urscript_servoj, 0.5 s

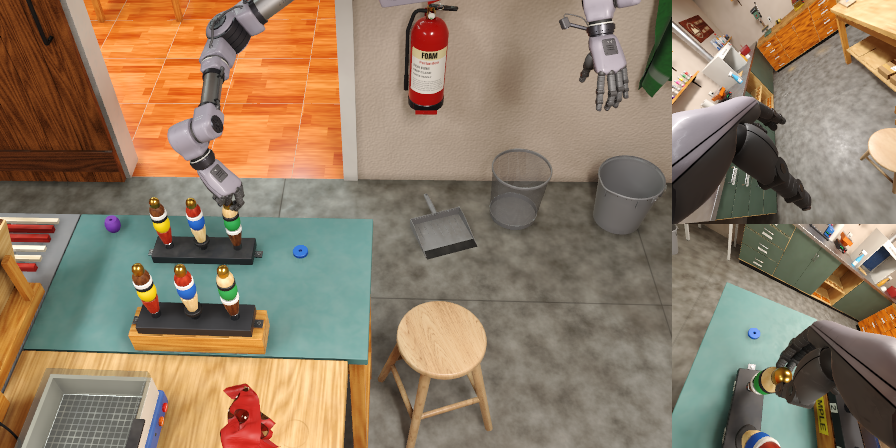R joints -5 63 77 91 -68 -70, 362 -603 216, -10 -12 -99, 62 77 -16, 19, tips 8 30 123, 22 62 124, 5 66 125, -12 42 56, -28 40 51. L joints 4 74 125 -122 71 -144, 417 341 433, 0 0 -100, -100 0 0, 96, tips 15 12 123, 26 -105 124, 5 -106 125, -16 -106 122, -40 -102 103. Torso joints 801. Base. Camera 1669 -508 1482, -67 10 -73, 19 98 -5
servoj([-0.0848, 1.0914, 1.3442, 1.5853, -1.1882, -1.2266]) # right
rq_move(205) # right
set_thumb([0.008, 0.030, 0.123]) # right
set_index([0.022, 0.062, 0.124]) # right
set_middle([0.005, 0.066, 0.125]) # right
set_ring([-0.012, 0.042, 0.056]) # right
set_little([-0.028, 0.040, 0.051]) # right
servoj([0.0619, 1.2951, 2.1850, -2.1302, 1.2454, -2.5170]) # left
rq_move(0) # left
set_thumb([0.015, 0.012, 0.123]) # left
set_index([0.026, -0.105, 0.124]) # left
set_middle([0.005, -0.106, 0.125]) # left
set_ring([-0.016, -0.106, 0.122]) # left
set_little([-0.040, -0.102, 0.103]) # left
set_torso([0.801])
set_base([0.000, 0.000, 0.0000])

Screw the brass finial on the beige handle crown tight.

servoj([-0.0483, 1.1778, 1.3902, 1.6362, -1.2253, -1.1509]) # right
rq_move(197) # right
set_thumb([0.008, 0.028, 0.124]) # right
set_index([0.022, 0.063, 0.124]) # right
set_middle([0.005, 0.068, 0.125]) # right
set_little([-0.028, 0.039, 0.052]) # right
set_base([0.000, 0.000, 0.0004])
